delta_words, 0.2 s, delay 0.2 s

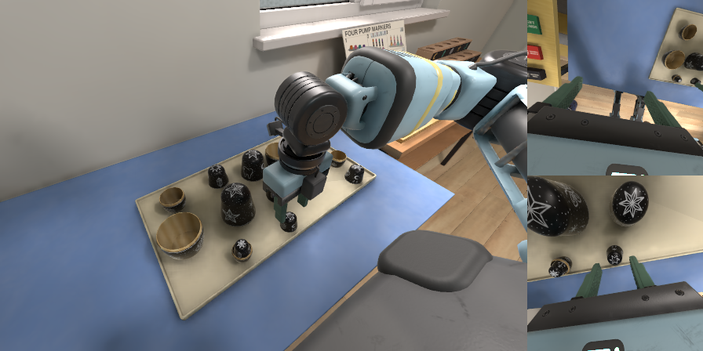R 56 332 242, 0 100 0, 78 0 62, 50. L -328 74 9, 0 100 0, 83 0 56, 110. Base. Head -34 45. Camera 399, 0 71 71, 100 0 0

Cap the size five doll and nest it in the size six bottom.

R down 19 L right 0
